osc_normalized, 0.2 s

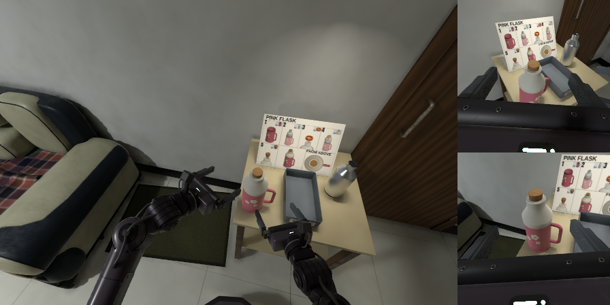R 415 -132 316, 91 24 -34, 26 -97 0, 110. L 470 40 393, 70 -64 -31, -67 -74 0, 110. Base. Camera 131 4 905, 67 4 -74, 5 -100 0

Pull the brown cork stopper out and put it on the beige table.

[0.127, 0.025, 0.004, -0.035, 0.138, 0.000, -0.27, 0.028, -0.031, -0.107, 0.000, 0.000, 0.000, -1.00, 0.000, 0.000, 0.000]
